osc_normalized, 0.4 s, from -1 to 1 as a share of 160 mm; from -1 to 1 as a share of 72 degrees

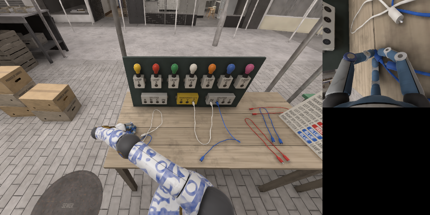R 544 356 18, 52 -64 -57, -36 44 -82, 13, tips 0 -13 145, 14 5 146, -15 5 146. Base. Head 0 46. Camera 21 152 774, 70 0 -72, 0 -100 0

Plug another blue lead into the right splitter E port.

[0.000, 0.005, 0.395, 0.000, 0.000, 0.000, 1.00, 0.000, 0.000, 0.000, 0.000, 0.000, 0.000, 0.000, 0.000, 0.000, 0.000, 0.000, 0.000, 0.000, 0.000]
